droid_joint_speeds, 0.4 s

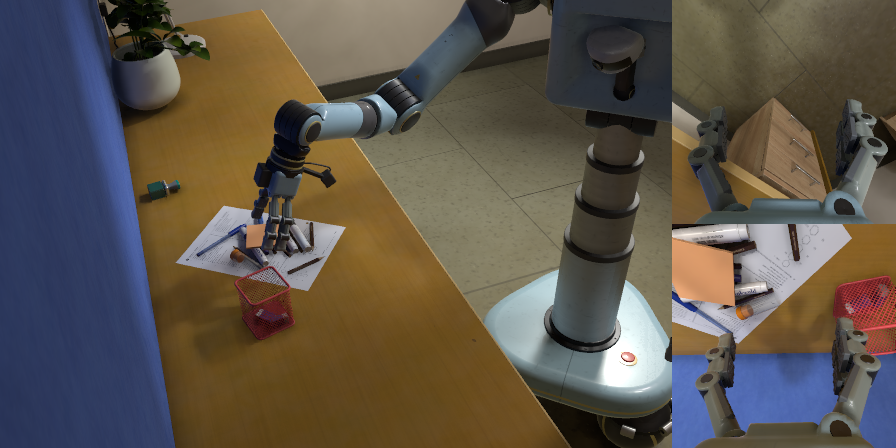R joints 41 33 75 16 -93 30, 601 -547 103, 31 -26 -92, 66 75 1, 94. L joints 53 0 63 0 -115 0, 613 241 82, -5 0 -100, 0 100 0, 104. Torso joints 370. Camera 1462 111 914, -69 -40 -60, -45 89 -7

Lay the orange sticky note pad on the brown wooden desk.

[-0.47, 0.40, 0.36, 0.36, -0.02, 0.64, 0.10, 0.00, 0.00, -0.01, 0.00, 0.00, 0.00, 0.00, 0.000]
